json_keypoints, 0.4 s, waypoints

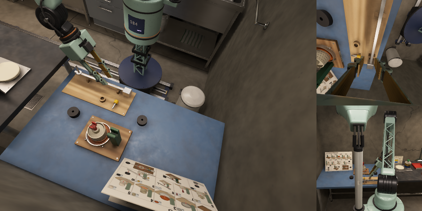R 659 42 121, 2 50 -86, -100 1 -1, 43. Camera 1091 401 830, -48 -4 -88, -33 94 13
{"arm": {"points": [656.8, -18.5, 224.7, 690.4, 41.7, 121.5, 627.2, 42.3, 120.7]}}

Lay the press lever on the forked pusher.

{"arm": {"points": [645.2, -15.9, 194.9, 677.2, 43.6, 90.8, 613.9, 43.8, 90.7]}}
